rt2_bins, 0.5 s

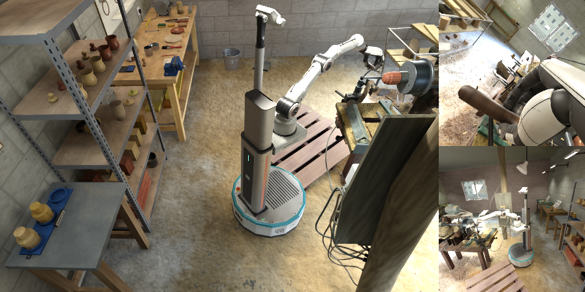R 955 39 271, 22 -20 -95, 87 -41 29, 26, tips 21 38 176, 30 86 178, 6 85 178, -18 80 173, -39 83 155. Base. Camera -965 -942 1387, 33 61 -72, 85 -53 -5

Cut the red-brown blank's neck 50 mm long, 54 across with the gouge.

0 128 128 128 128 128 128 235 128 128 128 128 128 128 128 128 128 128 128 128 128 128 128 128 128 128
